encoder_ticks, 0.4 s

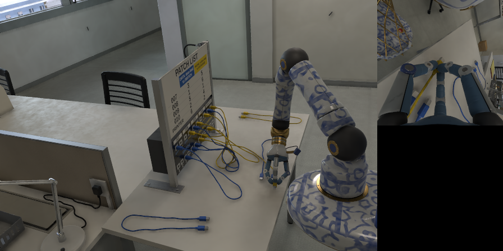R joints 45 49 -4 118 -146 -64 67, 301 -97 52, -7 77 -63, 84 39 39, 5, tips 0 -14 145, 2 1 140, -12 8 145. Torso joints 562. Base. Camera 69 1019 938, 41 -78 -47, -91 -41 -12
2557,2604,2000,3386,390,1320,2806,5,0,-14,145,2,1,140,-12,8,145,562,0,0,2048

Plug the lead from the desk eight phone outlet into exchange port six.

2556,2596,1998,3386,388,1311,2809,0,-1,-1,137,1,0,140,4,-8,133,562,0,0,2048
